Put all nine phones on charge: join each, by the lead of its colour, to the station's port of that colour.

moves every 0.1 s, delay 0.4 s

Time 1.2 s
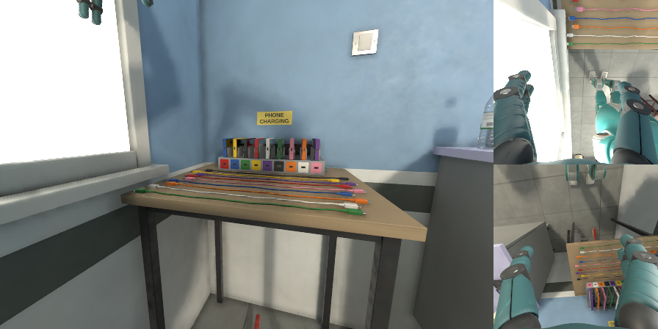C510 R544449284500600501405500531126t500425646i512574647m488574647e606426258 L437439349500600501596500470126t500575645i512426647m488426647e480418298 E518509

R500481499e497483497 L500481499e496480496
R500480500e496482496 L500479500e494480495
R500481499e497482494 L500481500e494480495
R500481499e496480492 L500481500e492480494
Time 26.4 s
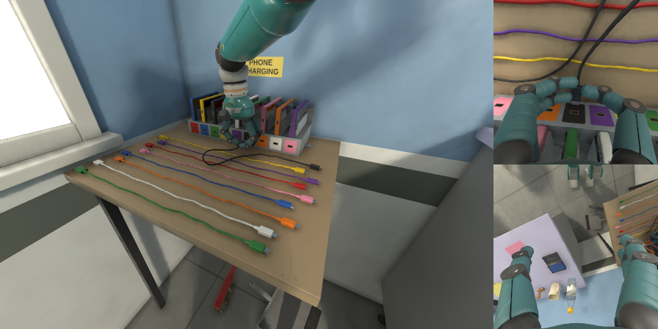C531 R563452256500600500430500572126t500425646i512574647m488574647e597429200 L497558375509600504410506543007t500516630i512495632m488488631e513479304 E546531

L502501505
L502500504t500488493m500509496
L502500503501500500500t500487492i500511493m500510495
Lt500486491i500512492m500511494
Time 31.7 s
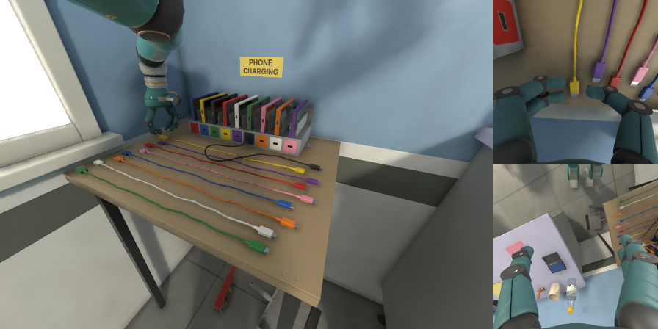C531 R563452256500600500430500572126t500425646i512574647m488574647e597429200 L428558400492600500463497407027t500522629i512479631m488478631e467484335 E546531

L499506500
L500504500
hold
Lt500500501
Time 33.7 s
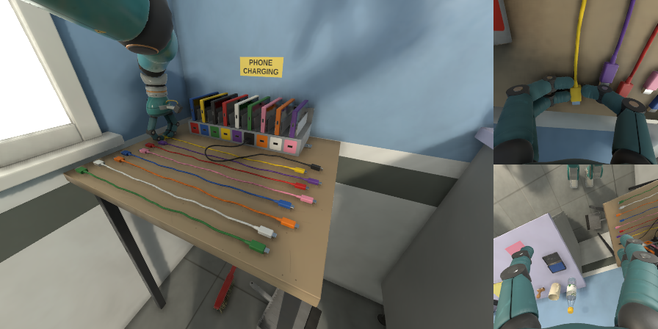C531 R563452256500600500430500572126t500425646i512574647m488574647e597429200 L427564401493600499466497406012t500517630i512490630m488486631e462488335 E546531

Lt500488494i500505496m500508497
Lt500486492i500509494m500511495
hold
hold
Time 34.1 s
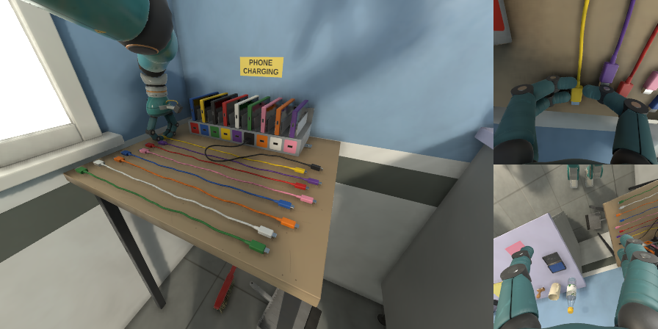C531 R563452256500600500430500572126t500425646i512574647m488574647e597429200 L427564401492600499466497406011t500517630i512493630m488485630e462488335 E546531

L501498500
L503496499t500487492
L505491498500503500500e510491500
L506486496500507500500
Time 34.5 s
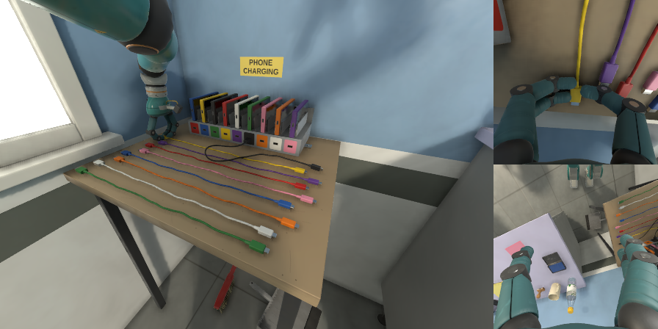C531 R563452256500600500430500572126t500425646i512574647m488574647e597429200 L427564400492600499466497406008t500515629i512493630m488487630e462489335 E546531

L506478492500514500500
L508474489499522501500
L510476488499525503500
L511481488499525505500e530488490
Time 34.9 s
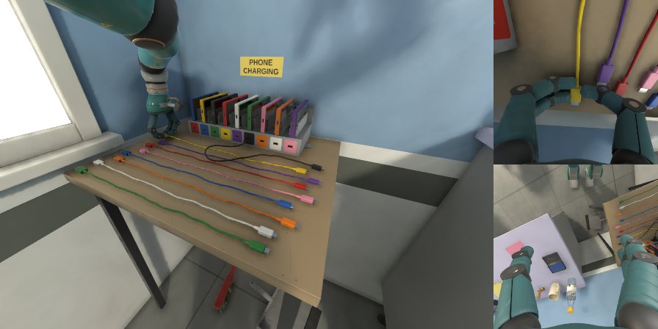C531 R563452256500600500430500572126t500425646i512574647m488574647e597429200 L428561400493600500463497407008t500515629i512493630m488487630e465487335 E546531

L513485488498525507500
L513488488498524508500
L513490488499524509500
L514491488499524509500
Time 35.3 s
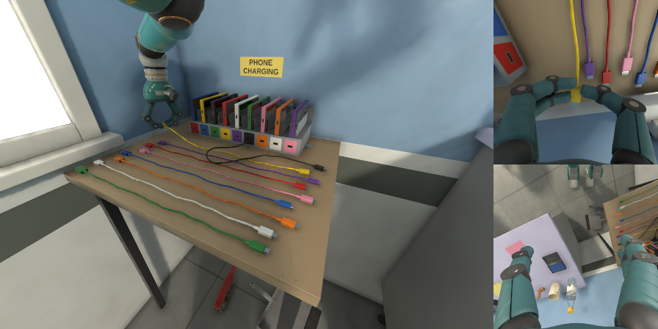C531 R563452256500600500430500572126t500425646i512574647m488574647e597429200 L433550395489599502432494427008t500514629i512493630m488487630e479479331 E546531

L515491487499524510500
L514491487498523510500e528499477
L514492487498523510500
L514492488499524509500
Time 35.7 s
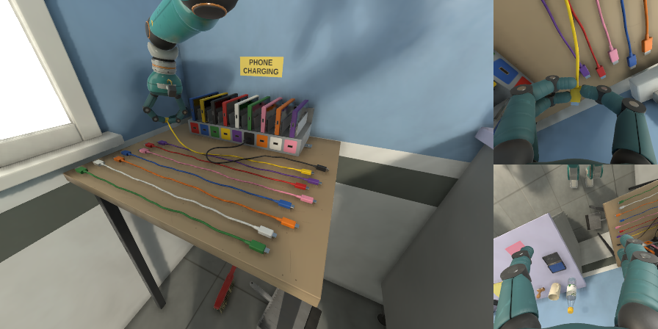C531 R563452256500600500430500572126t500425646i512574647m488574647e597429200 L438545390479598506413484453008t500514629i512493630m488487630e490478326 E546531

L514492487499524509500
L514491487499523509500
L514492487498523510500
L515493488498524509500e519500473
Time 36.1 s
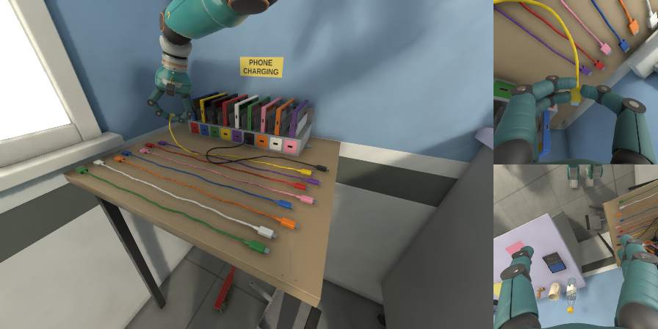C531 R563452256500600500430500572126t500425646i512574647m488574647e597429200 L444542385468594514406470487008t500514629i512493630m488487630e502479316 E546531

L519496488497524505500
L523502489495522500500
L527513494491514492500
L530523500488505483500
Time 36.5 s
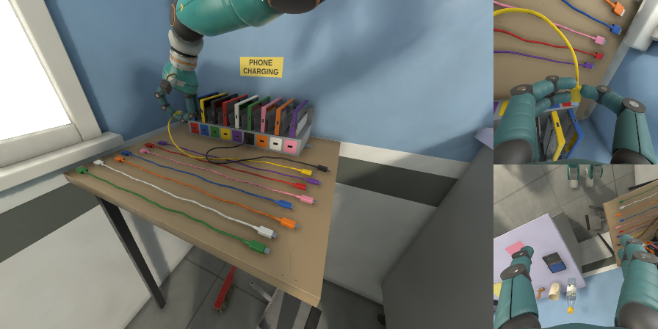C531 R563452256500600500430500572126t500425646i512574647m488574647e597429200 L451537379462589526414456525008t500514629i512493630m488487630e514480301 E546531

L528528505487499479500
L525529508487495479500
L521526510489494482500e477496531
L518522512492496486500e479499525
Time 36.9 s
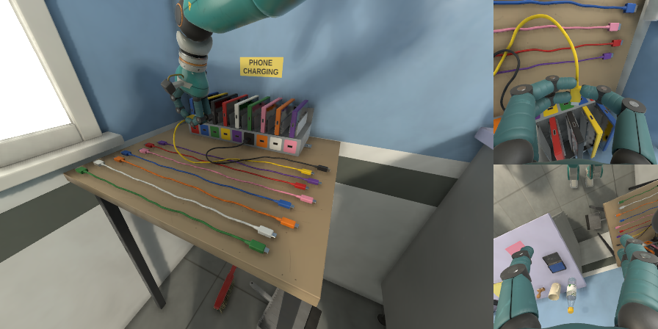C531 R563452256500600500430500572126t500425646i512574647m488574647e597429200 L463542376479595522418471548008t500514629i512493630m488487630e515477300 E546531

L514516512496498492500
L509512511498498496500
L505508509
L503504506
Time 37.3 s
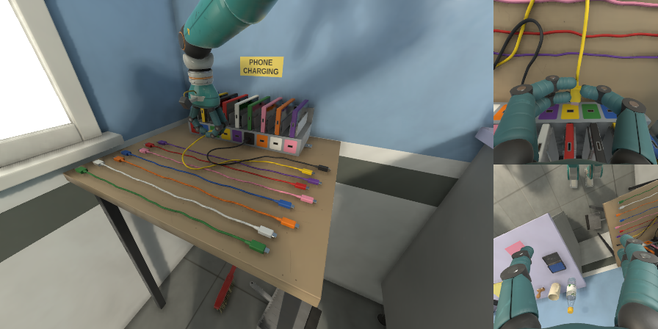C531 R563452256500600500430500572126t500425646i512574647m488574647e597429200 L474554380504600505411501545008t500514629i512493630m488487630e506476313 E546531

L501502503
hold
hold
hold
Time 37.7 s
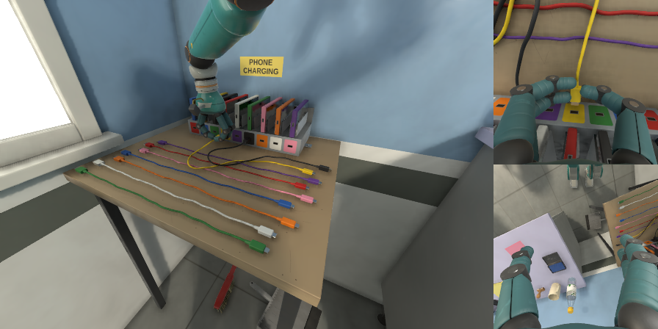C531 R563452256500600500430500572126t500425646i512574647m488574647e597429200 L477558384508600503410505543008t500514629i512493630m488487630e503478316 E546531

L501500502
L503500504500500501500
L504500507500500502500
L505500509500500503500
L504500509
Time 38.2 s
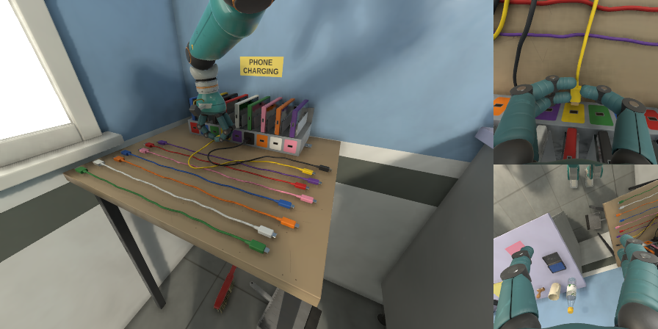C531 R563452256500600500430500572126t500425646i512574647m488574647e597429200 L477558384508600504410505543008t500514629i512493630m488487630e502478316 E546531

L503501507501500500500
L502501505
L503500504502500499500
L503500504
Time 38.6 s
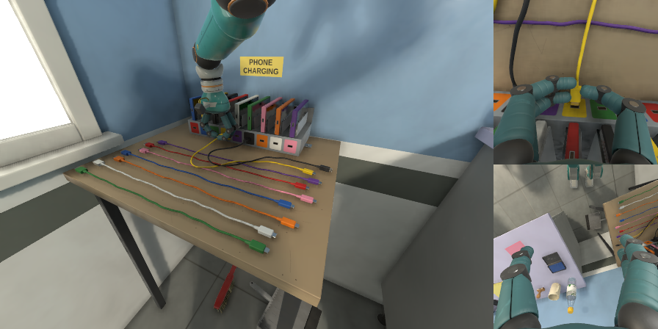C531 R563452256500600500430500572126t500425646i512574647m488574647e597429200 L479558387504600504410502543008t500514629i512493630m488487630e501479317 E546531

hold
L502500504
hold
hold
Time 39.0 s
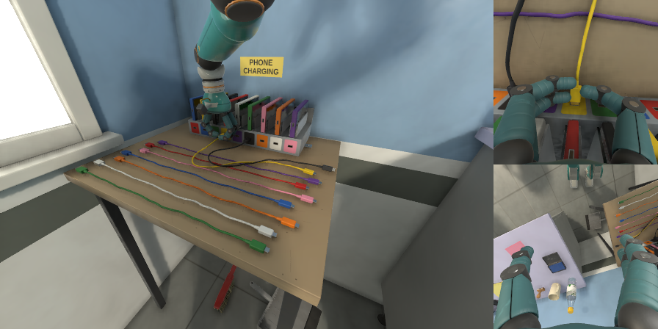C531 R563452256500600500430500572126t500425646i512574647m488574647e597429200 L479558389505600505410502543008t500514629i512493630m488487630e500480318 E546531

hold
hold
hold
hold
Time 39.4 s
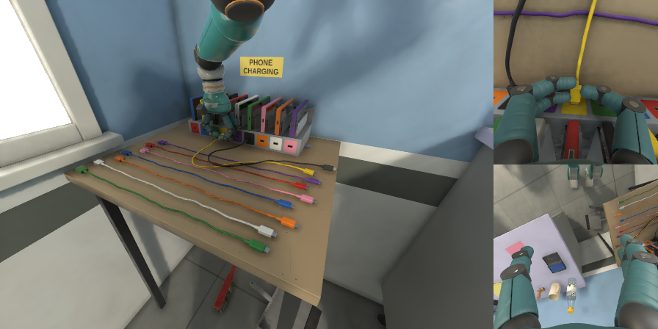C531 R563452256500600500430500572126t500425646i512574647m488574647e597429200 L479559389505600505410502543008t500514629i512493630m488487630e500480318 E546531

hold
L503499504
L504499506501500499500
L504500507502500499500
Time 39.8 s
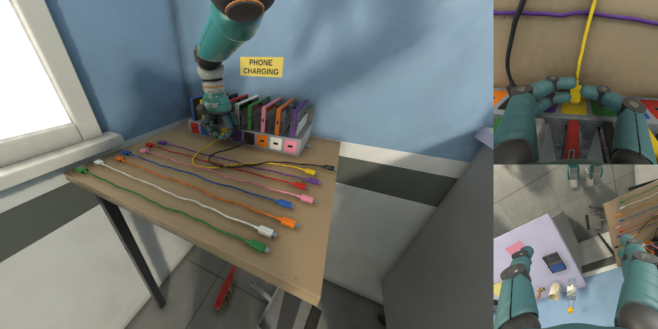C531 R563452256500600500430500572126t500425646i512574647m488574647e597429200 L479559389505600505410502543008t500514629i512493630m488487630e500480318 E546531

L505500508502500499500
L505500509502500499500
hold
L505499508
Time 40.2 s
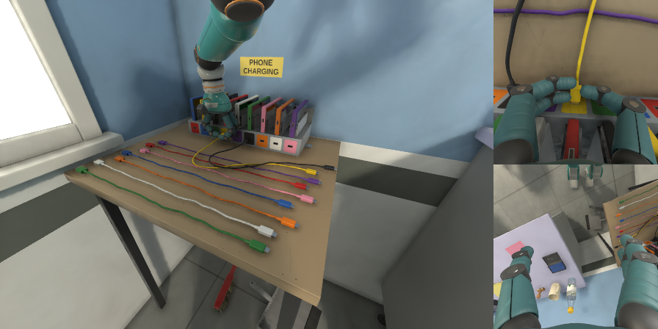C531 R563452256500600500430500572126t500425646i512574647m488574647e597429200 L479559390506600506410502543008t500514629i512493630m488486630e500480318 E546531

hold
hold
hold
hold
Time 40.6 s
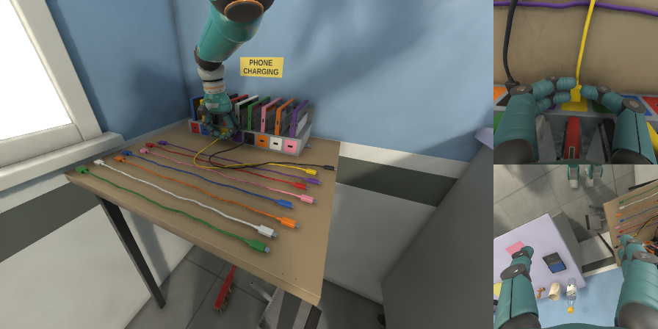C531 R563452256500600500430500572126t500425646i512574647m488574647e597429200 L480559391506600507410503543008t500514629i512493630m488487630e500480318 E546531

hold
hold
hold
L502500503m500511495
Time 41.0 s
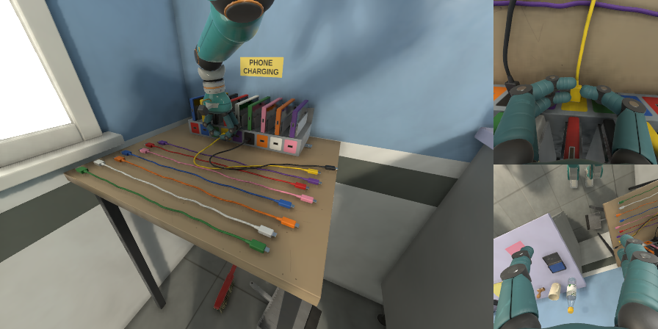C531 R563452256500600500430500572126t500425646i512574647m488574647e598429200 L480559391506600507410503543008t500514629i512493630m488487630e500480318 E546531

L501500502t500491495i500505497m500507497
L500500501t500500498i500495500m500500499
L500500500t500506501i500488501m500494500
Lt500508501i500487501m500493500
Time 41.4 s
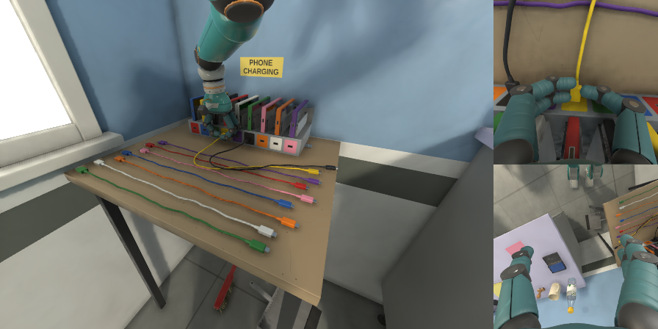C531 R563452256500600500430500572126t500425646i512574647m488574647e597429200 L480559391506600508410503543008t500514629i512493630m488487630e500480318 E546531

L500499500t500508501i500489501m500493500
L499497498t500503500i500495501m500497501
L497494494i500499500
L494490487e508489494
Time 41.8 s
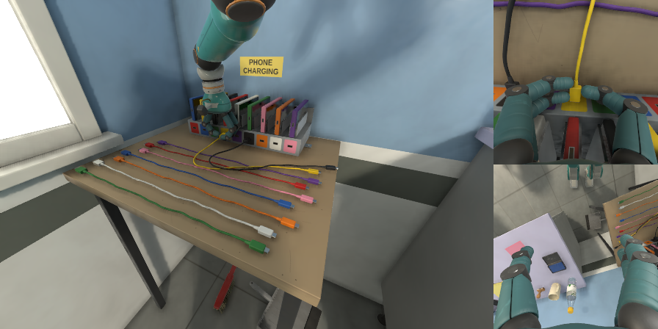C531 R563452256500600500430500572126t500425646i512574647m488574647e597429200 L480559390507599508410502543016t500517629i512486630m488484630e500480318 E546531

L490488482500499500500e511487491
L484488483499492501500e509489493
L479492485499484501500
L477494493499478500500
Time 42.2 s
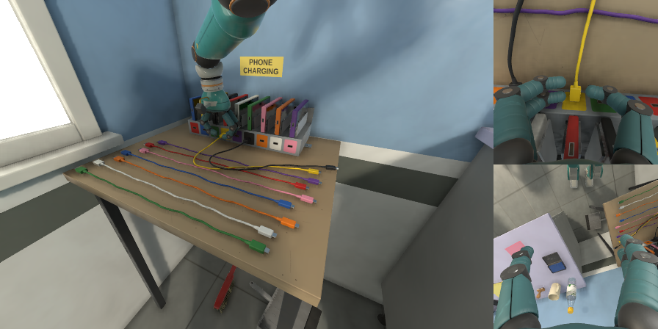C531 R563452256500600500430500572126t500425646i512574647m488574647e597429200 L478556387507599508410503543026t500522629i512479631m488479631e503478316 E546531

L477496499499475500500
L477499502499474500500
L479499503499474501500
L479499503499474501500e491498508
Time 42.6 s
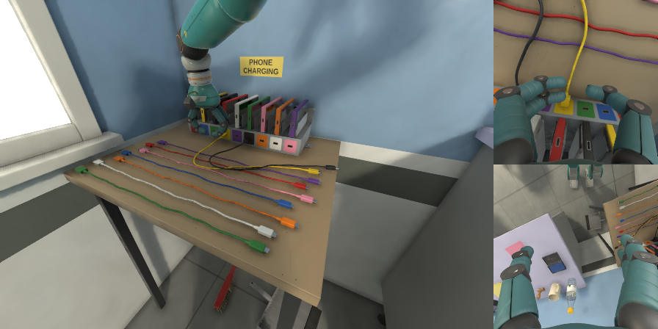C531 R563452256500600500430500572126t500425646i512574647m488574647e597429200 L470552381504600509403502523026t500522630i512479631m488479631e505474314 E546531

L479499503499474500500
L479499504500475500500
L478500504499475501500
L479498504499474501500
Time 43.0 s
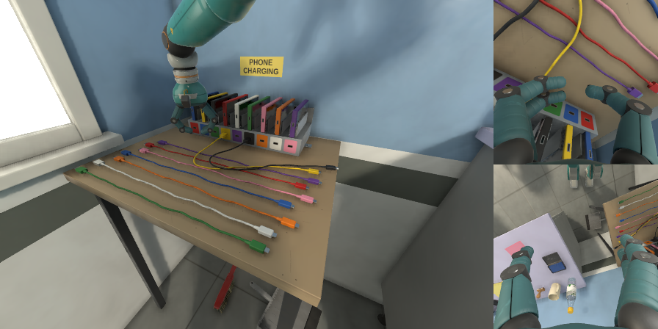C531 R563452256500600500430500572126t500425646i512574647m488574647e597429200 L460551382500600508402502483026t500522630i512479631m488479631e501474318 E546531

L479498503500474500500
L479499503500474500500e487499510
L479500504499474500500e486499510
L478502505499475500500e484502510
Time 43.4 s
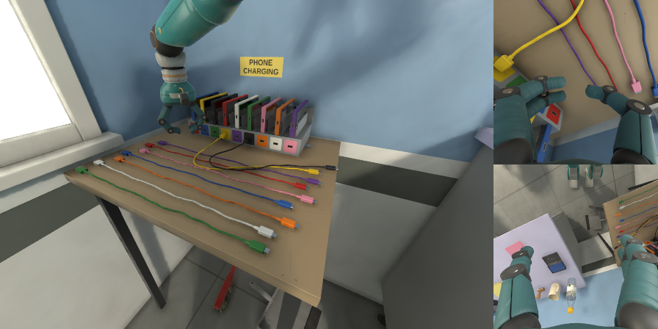C531 R563452256500600500430500572126t500425646i512574647m488574647e597429200 L452551384497600507413501450026t500522630i512479631m488479631e498475321 E546531

L478505505499476500500e483506510
L481510505500482500500e484508509
L484514505500489501500
L490512504500495500500
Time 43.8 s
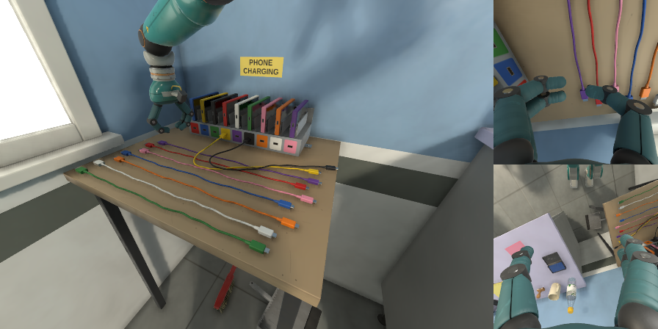C531 R563452256500600500430500572126t500425646i512574647m488574647e597429200 L441551385494600504443500418026t500522630i512479631m488479631e490476326 E546531

L495509502500498500500
hold
L500501500
hold
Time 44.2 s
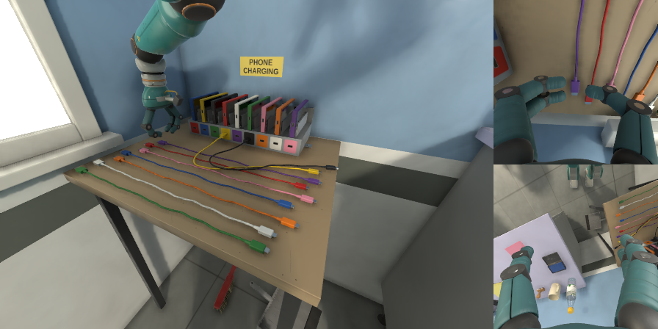C531 R563452256500600500430500572126t500425646i512574647m488574647e597429200 L434555387493600502460499408026t500522630i512479631m488479631e485478329 E546531

hold
L499504501500501500500
L498507501500502500500
L497511501500502500500
L497512502501502499500
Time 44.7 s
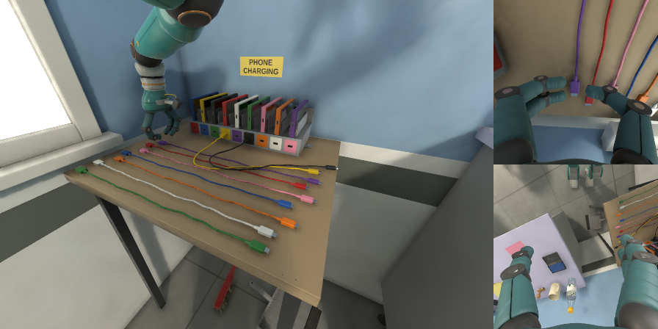C531 R563452256500600500430500572126t500425646i512574647m488574647e597429200 L433557387493600502461500408026t500522630i512479631m488479631e483480329 E546531

L497511502
L498509501
L500506500
L500504500
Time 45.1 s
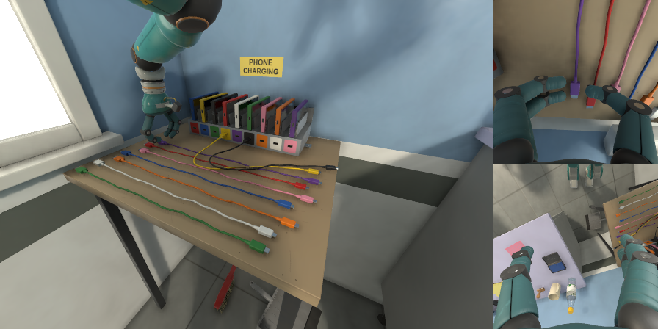C531 R563452256500600500430500572126t500425646i512574647m488574647e597429200 L432561388493600503458500409026t500522630i512479631m488479631e481483330 E546531

hold
hold
Lt500495500i500504501m500505500
hold
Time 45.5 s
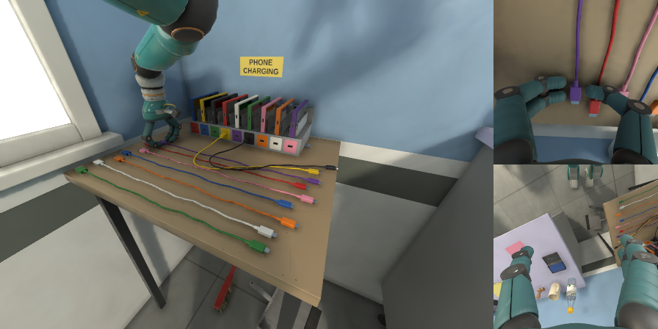C531 R563452256500600500430500572126t500425646i512574647m488574647e597429200 L432564388494600503458500409026t500522629i512479631m488479631e480485330 E546531

Lt500495500i500504500m500505499
Lt500497500i500505500m500506499
Lt500497500m500505500
Lt500497500i500504500m500505500
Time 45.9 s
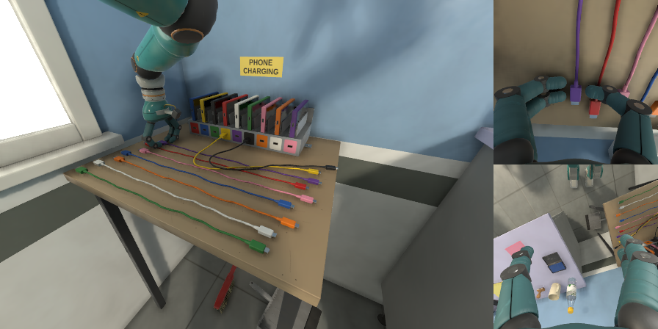C531 R563452256500600500430500572126t500425646i512574647m488574647e597429200 L432564388494600503458501409022t500520629i512481630m488481631e480485330 E546531

Lt500502500i500504501m500499500
Li500504501
Li500504500
Li500505501
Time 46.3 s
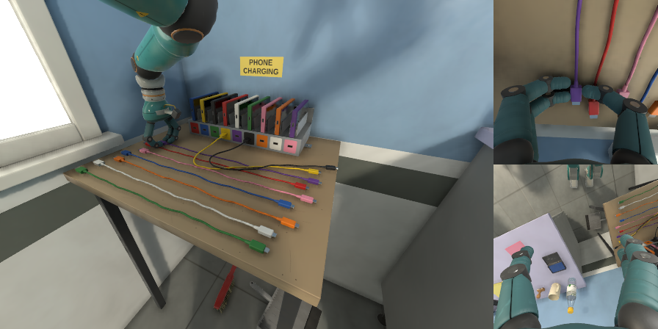C531 R563452256500600500430500572126t500425646i512574647m488574647e597429200 L432564388494600503458500409013t500517629i512486630m488487631e480485330 E546531

hold
Li500504501
Lt500498500i500499500m500501500
Lt500493498i500503498m500504498
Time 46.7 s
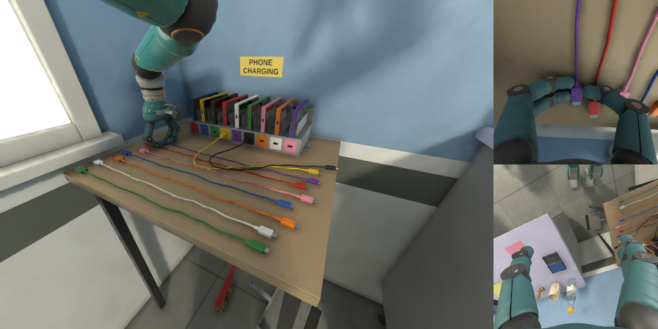C531 R563452256500600500430500572126t500425646i512574647m488574647e597429200 L432564388494600503458501409013t500518629i512490630m488486631e480485330 E546531

Lt500488495i500507496m500508496
Lt500486493i500510495m500510495
Lm500510495
hold
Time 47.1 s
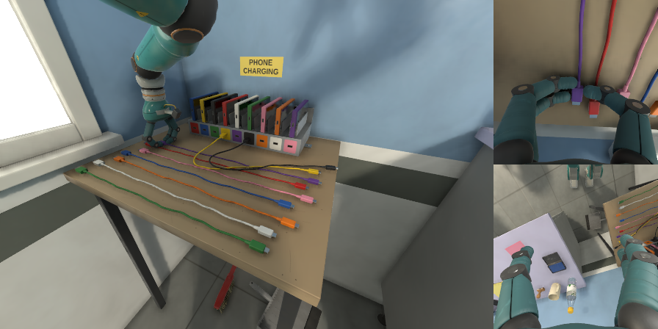C531 R563452256500600500430500572126t500425646i512574647m488574647e597429200 L432564388494600503458501409012t500518629i512493630m488486631e480485330 E546531

Lt500487493i500510494m500510495
hold
hold
L501499500
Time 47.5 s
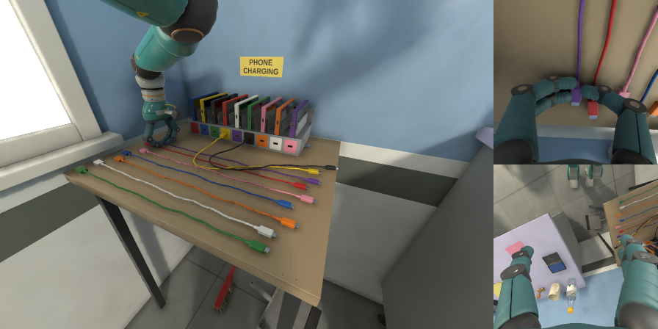C531 R563452256500600500430500572126t500425646i512574647m488574647e597429200 L432564388494600503458501409008t500515629i512494630m488487630e480485330 E546531

L503496499500501500500
L505491498500504500500
L506484497500508501500
L508478496500515501500e512483496
L509474495499522501500
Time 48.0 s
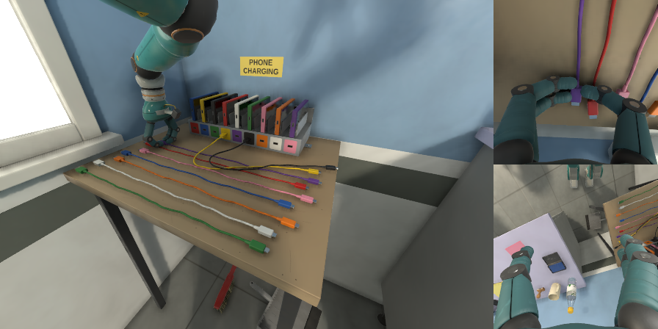C531 R563452256500600500430500572126t500425646i512574647m488574647e597429200 L432564388494600503458501409008t500515629i512494630m488487630e480485330 E546531

L511476493499525503500
L513482492499525506500
L515484492499525508500
L516487491499524509500
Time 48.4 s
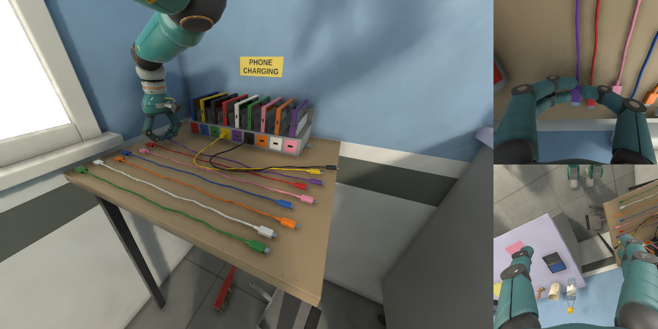C531 R563452256500600500430500572126t500425646i512574647m488574647e597429200 L434557387494600504446500416008t500515629i512494630m488487630e484480329 E546531

L517489490499524510500e527498479
L517490490499524511500e527499477
L517491490499523511500
L518491490499523511500
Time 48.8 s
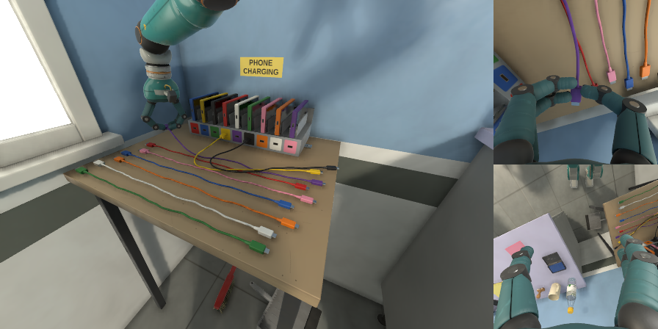C531 R563452256500600500430500572126t500425646i512574647m488574647e597429200 L440548384488599506419494442008t500515629i512494630m488487630e494476323 E546531

L517491490499524510500
L517491489499524510500
L517491489499523511500
L518491490499523511500e518502469
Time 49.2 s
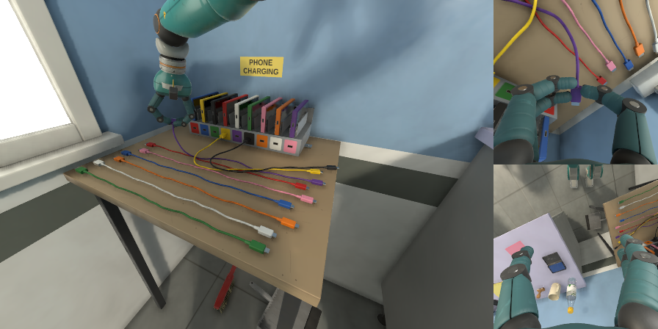C531 R563452256500600500430500572126t500425646i512574647m488574647e597429200 L448543379474596512405477480008t500515629i512494630m488487630e508477310 E546531

L518492489499524510500e517500469
L521492488499524509500
L530495485497521506500
L540498485495517500500
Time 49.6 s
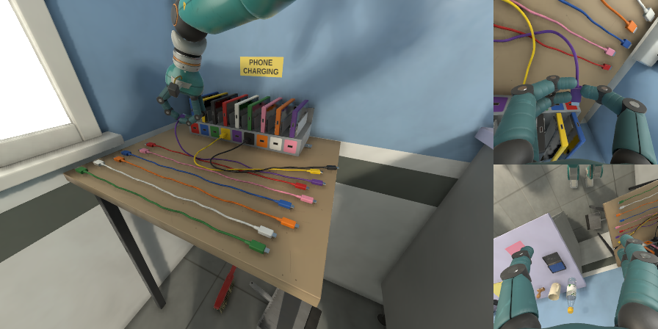C531 R563452256500600500430500572126t500425646i512574647m488574647e597429200 L455539375466592521408463511008t500515629i512494630m488487630e515478300 E546531

L540510490492507491500
L534521497489498483500
L523529506487494479500e487487537
L513532514487493478500
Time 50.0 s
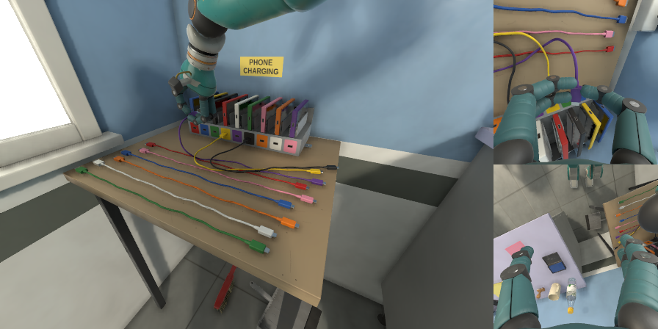C531 R563452256500600500430500572126t500425646i512574647m488574647e597429200 L468535369465588532424454545008t500515629i512494630m488487630e523478283 E546531

L509530518489494481500
L508527519491495485500
L508520517494497490500
L506513514
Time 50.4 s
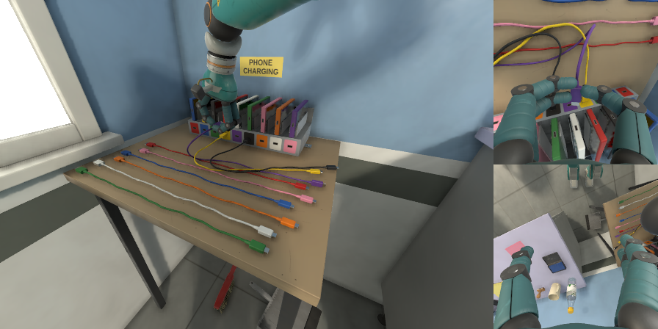C531 R563452256500600500430500572126t500425646i512574647m488574647e597429200 L481544368485597519416477549008t500515629i512494630m488487630e521474291 E546531

L505508510500500499500
L503505506
L501502503
hold
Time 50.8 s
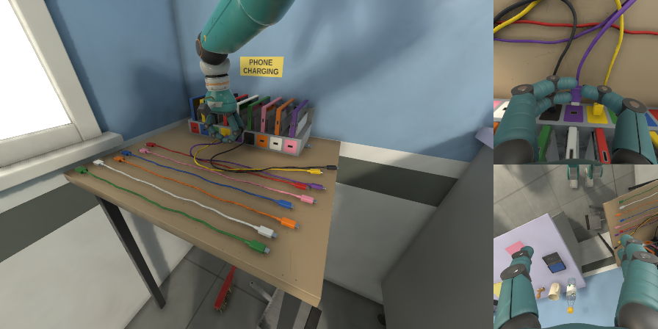C531 R563452256500600500430500572126t500425646i512574647m488574647e597429200 L485556376506600504410504544008t500515629i512494630m488487630e511476307 E546531

hold
L500500500
hold
hold
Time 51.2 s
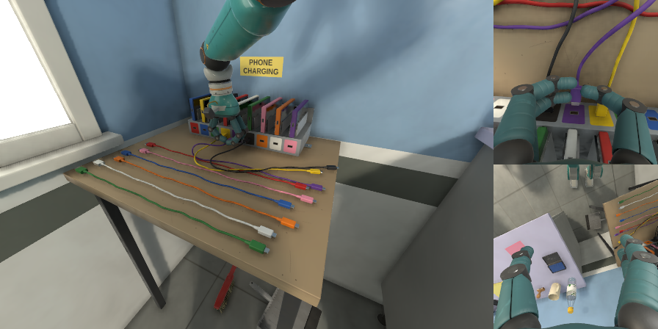C531 R563452256500600500430500572126t500425646i512574647m488574647e597429200 L486558379507600504410505544008t500515629i512494630m488487630e508478310 E546531

hold
hold
hold
hold
